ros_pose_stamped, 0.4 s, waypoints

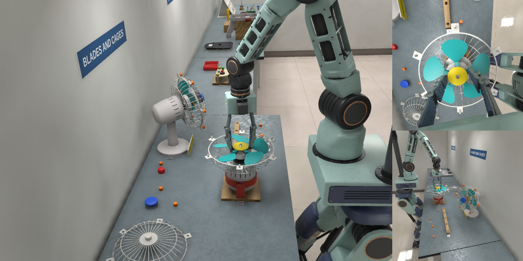R 321 -149 207, 1 0 -100, -99 -17 0, 64. Base. Camera 324 1017 863, 11 -88 -46, -99 -10 -6
pose: {position: {x: 0.3210, y: -0.1493, z: 0.2073}, orientation: {x: -0.764, y: 0.645, z: -0.003, w: 0.000}}
gripper: {position: 0.0643}
base: {forward: 0.0000, left: 0.0000, turn_left: 0.000}

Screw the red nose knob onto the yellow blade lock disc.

pose: {position: {x: 0.3277, y: -0.1486, z: 0.2248}, orientation: {x: -0.774, y: 0.633, z: -0.003, w: 0.000}}
